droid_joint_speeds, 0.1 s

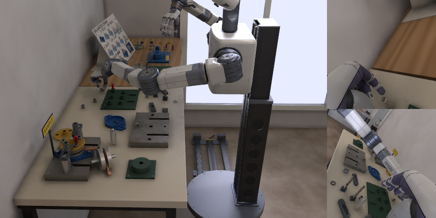R joints 129 105 -95 123 139 -82 -40, 316 -325 281, 10 29 -95, 33 89 30, 96, tips 15 -12 123, 21 106 124, 4 106 125, -13 107 122, -28 104 102. L joints 76 -4 -83 50 58 -40 22, 703 -167 29, 16 -13 -98, -75 63 -20, 15, tips 15 -25 124, 15 -68 125, 7 -43 74, -10 -40 66, -22 -39 60. Torso joints 643. Camera 279 1551 842, 4 -88 -48, -100 -4 -1

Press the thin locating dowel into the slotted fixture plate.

[0.00, 0.00, 0.00, 0.00, 0.00, 0.00, 0.00, 0.00, 0.000, 0.000, 0.000, 0.000, 0.000, 0.000, 0.000, 0.000, 0.000, 0.000, 0.000, 0.000, 0.000, 0.000, 0.000, 0.03, 0.04, -0.09, 0.05, 0.05, 0.07, 0.07, 0.90, 0.000, -0.016, 0.000, 0.000, 0.016, 0.000, 0.000, 0.000, 0.000, 0.000, 0.000, 0.000, 0.000, 0.000, 0.000, -0.001]
